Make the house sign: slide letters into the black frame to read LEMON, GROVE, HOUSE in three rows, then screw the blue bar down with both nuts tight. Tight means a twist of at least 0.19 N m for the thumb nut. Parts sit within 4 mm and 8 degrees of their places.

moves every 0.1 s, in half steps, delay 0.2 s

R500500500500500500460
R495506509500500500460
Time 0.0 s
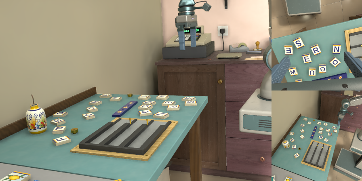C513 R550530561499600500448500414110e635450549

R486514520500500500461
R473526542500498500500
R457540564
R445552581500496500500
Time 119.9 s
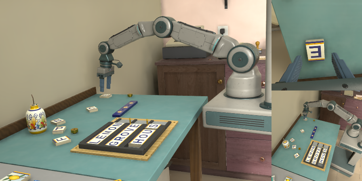C513 R448590656485599506458500409060e532510613

hold
hold
R500520498
R500538498
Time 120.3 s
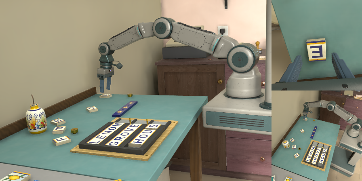C513 R448590656484599507458499409060e533510613

R500544500
R500532500
R502520500
hold
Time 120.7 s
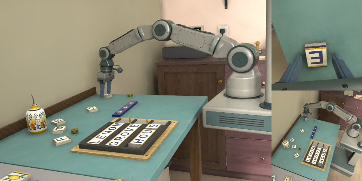C513 R448597656485599507458499409060e532513613

R500500500
R500498500500500500460
R500498500500500500460
R500500500500500500460
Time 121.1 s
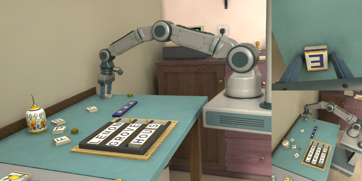C513 R448598656484599507458500409043e532513614

R500500500500500500490
R500496500500500500490
R500478500500500500490
R502456496
R513440474
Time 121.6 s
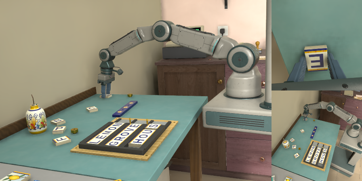C513 R448597656485599507458500409041e532513613

R524438449
R537450423
R545472408
R548492399
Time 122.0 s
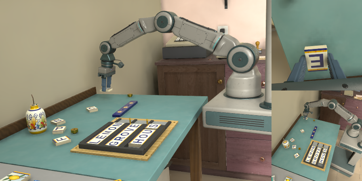C513 R452585648484598507458500409041e536498608

R548498399
R550498397
R550498399
R550500399
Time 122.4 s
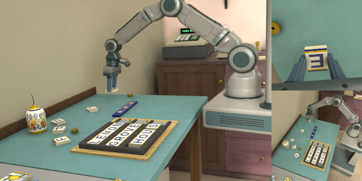C513 R462584627484598507459500409041e543483597

R550500399
R550500399500498500500
R548498399
R548500399
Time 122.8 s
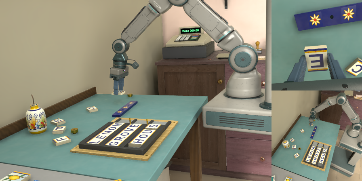C513 R472584607484598507459500409041e550473586

R548500397
R550500397
R548500399
R548500399
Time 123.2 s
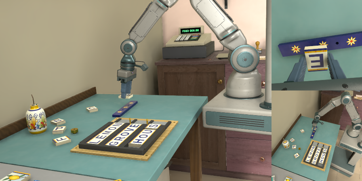C513 R482584587484598507459500409041e556466575

R548500399500498498500
R550500397
R548498399
R548500399
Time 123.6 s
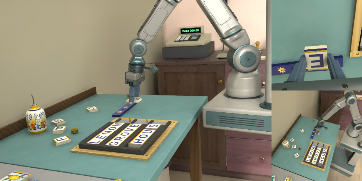C513 R492584566484599507460500408041e562462566

R548500399
R550500399
R550500399
R548504399498498500500
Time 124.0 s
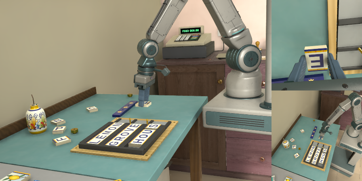C513 R502584546484599507460500408041e568460557

R547508404
R537514421
R527520444
R513516472
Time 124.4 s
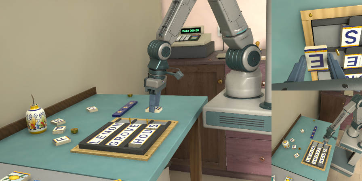C513 R511585527484599506461499408041e572460549

hold
hold
hold
hold
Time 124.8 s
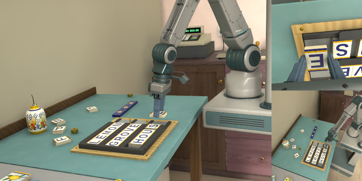C513 R513587524484599505461499408041e571460546

R500520502
R500538502
R500544502
R500532498
R499518494
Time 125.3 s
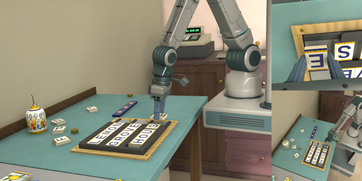C513 R513592524485599505461499408041e567463544

R494508487500500500510
R486502471500500500508
R481500458
R480498452
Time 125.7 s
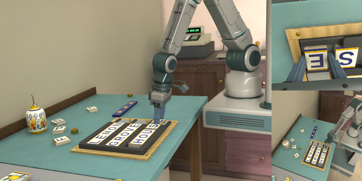C513 R512596522485599505461499408051e565465541

R480498454
R486500465
R489496477500500500500
R497480490
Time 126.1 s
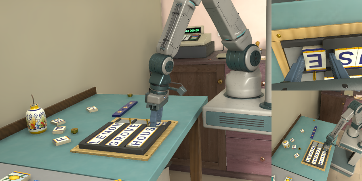C513 R509596513485599506461499408049e563467537

R502464504
R514468533
R526484563
R531496575
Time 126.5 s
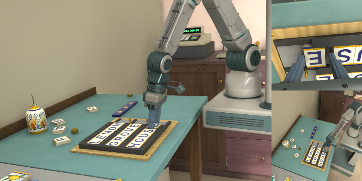C513 R508591511485599506461499408049e566465540

R528502565
R517518540
R506532515
R497528494
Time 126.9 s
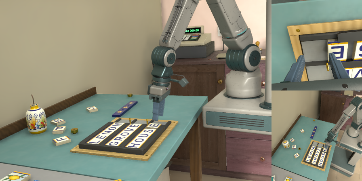C513 R513590525484599505461499408049e569462545

R494512483
R491500477
R489498473
R491500479
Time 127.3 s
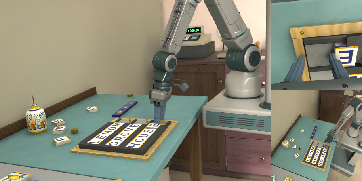C513 R513595524485599506461499408049e566464542

R494500487
hold
hold
hold
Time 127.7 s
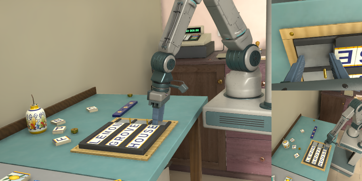C513 R511595520485599506461499408048e566465541

R502480502
R499458510500496500500
R486448538498478498500
R470454568498456496505
R455470594499438494500
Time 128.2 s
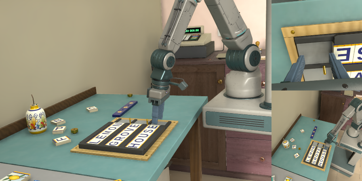C513 R511589521485599505463499407049e569462546

R450484603501428492500
R449496609501422492500
R445500611501422492500e461518593
R445500613501422494500
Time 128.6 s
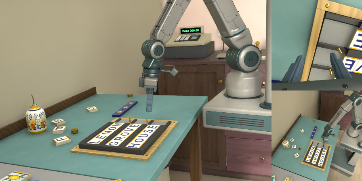C513 R502584539488599499505500400054e565461563

R447500611503422494500
R447500611505422493500
R447502609505422493500
R447506609505424495500
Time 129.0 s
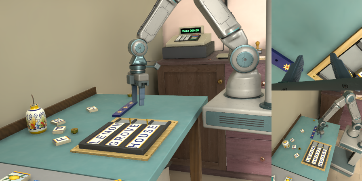C513 R491584562494600496556500417054e557466581

R452510603506428497500
R463518579506444499500
R474524552504462500500
R487518524502480500500
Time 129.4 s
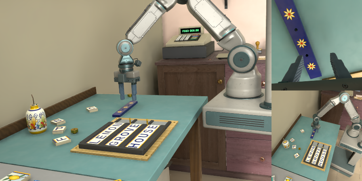C513 R481585583498600498589501455054e551474594

hold
hold
hold
R500500500
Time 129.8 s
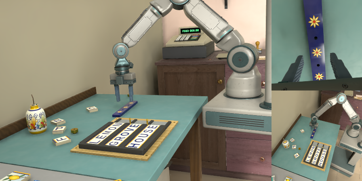C513 R478588588499600499594501466054e549476596

R500514500
R500540500
R500550500
R500538500
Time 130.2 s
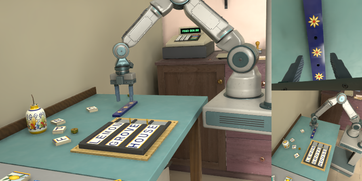C513 R478590587499600499594501466054e548478596

R502516500
hold
hold
R500500500502500500460
